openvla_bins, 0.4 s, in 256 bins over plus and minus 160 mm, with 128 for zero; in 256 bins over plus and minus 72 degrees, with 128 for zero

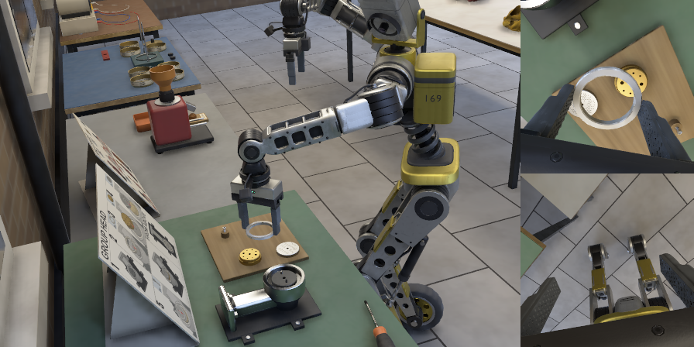R 114 -306 1830, 10 88 46, 28 -46 84, 110. L 1 124 1397, 9 88 46, -89 -14 44, 71. Base. Camera 1709, -10 -88 -46

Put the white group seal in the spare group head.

128 128 128 128 128 128 255 148 141 56 125 105 116 139 128 128 128
